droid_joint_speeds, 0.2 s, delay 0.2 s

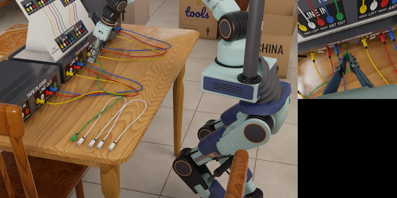R joints 33 59 77 106 -86 58 64, 594 179 815, 41 9 -91, 21 -98 0, 11. Torso joints 213. Base. Camera -494 1634 1571, 43 -77 -47, -88 -48 -1

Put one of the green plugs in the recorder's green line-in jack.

[-0.01, 0.00, 0.00, -0.02, 0.01, 0.00, -0.02, 1.00, 0.000, 0.000, 0.000, 0.00]
